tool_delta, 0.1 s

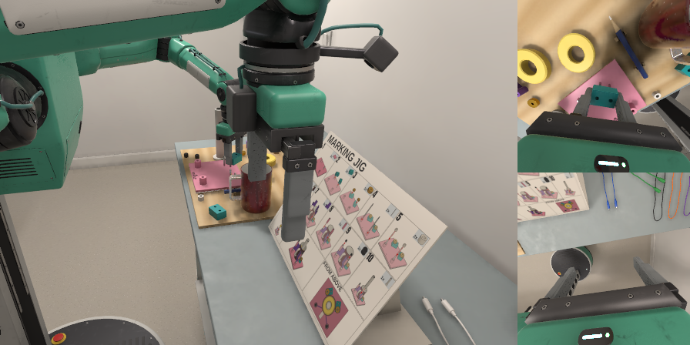R 19 195 341, 0 100 0, 27 0 -96, 110. L -68 485 1080, 1 100 1, -54 1 -84, 43. Base. Camera 579, 1 44 90, 100 -2 0

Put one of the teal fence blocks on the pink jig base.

R500500500500500500500 L496502506500500501492 B500500500
